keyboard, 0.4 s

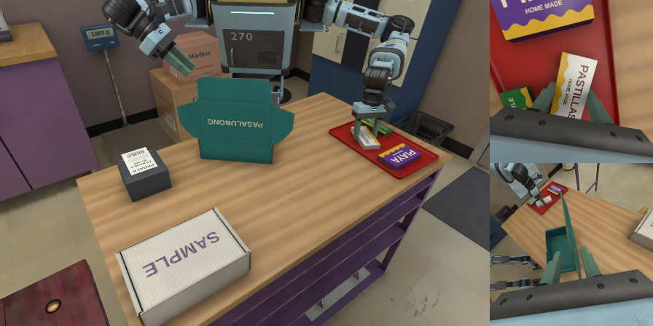R -155 306 792, 71 70 -8, -13 2 -99, 35. L 439 603 909, 1 99 -17, -99 0 -10, 58. Base. Camera 624, 0 63 78, 100 0 0

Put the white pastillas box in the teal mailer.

L> r26 w2 x3
